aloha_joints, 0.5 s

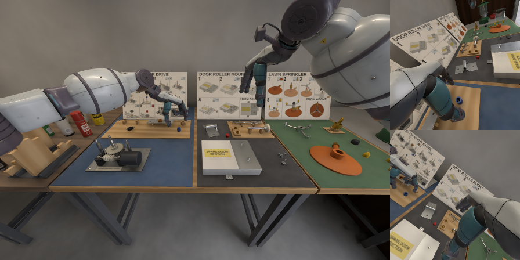R joints 112 52 -44 114 -116 103 -133, 731 -258 259, 0 0 -100, 100 0 0, 119, tips 21 -14 152, 30 130 154, 6 130 155. L joints 127 33 -90 75 116 -58 -22, 875 39 76, -16 -13 -98, -49 87 -3, 50, tips 21 -9 153, 21 -106 155, 9 -54 92. Torso joints 285. Base. Head -5 34. Camera 265 -7 430, 82 -6 -57, -8 -100 0
[2.218, 0.580, -1.569, 1.305, 2.020, -1.018, -0.391, 0.42, 0.021, -0.009, 0.153, 0.021, -0.106, 0.155, 0.009, -0.054, 0.092, 1.958, 0.904, -0.761, 1.989, -2.020, 1.803, -2.327, 1.00, 0.021, -0.014, 0.152, 0.030, 0.130, 0.154, 0.006, 0.130, 0.155, 0.285, 0.000, 0.000, 0.000, -0.079, 0.601]

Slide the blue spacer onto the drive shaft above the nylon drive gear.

[2.193, 0.575, -1.571, 1.307, 1.992, -0.981, -0.390, 0.43, 0.021, -0.009, 0.153, 0.021, -0.107, 0.155, 0.009, -0.054, 0.092, 1.957, 0.904, -0.760, 1.988, -2.019, 1.802, -2.327, 1.00, 0.021, -0.014, 0.152, 0.030, 0.130, 0.154, 0.006, 0.130, 0.155, 0.284, 0.000, 0.000, 0.001, -0.082, 0.600]
